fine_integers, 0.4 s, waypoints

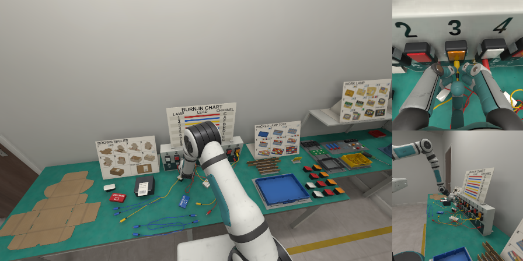R 686 138 144, 74 -5 -67, -58 -56 -60, 19, tips 0 -15 146, 16 -5 147, 11 11 143, 12 -17 93, -16 -7 142. Base. Camera 27 175 1010, 76 -12 -64, -16 -99 0
68648,13785,14378,-22744,12447,-10446,1872,0,-1547,14647,1574,-530,14692,1082,1148,14280,1217,-1691,9310,-1642,-669,14217,0,0,0

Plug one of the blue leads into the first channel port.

67132,14229,15570,-22726,12270,-10513,2043,0,-1633,14702,1632,-491,14679,1182,1248,14380,1267,-1743,9344,-1603,-692,14220,-7,-2,-4
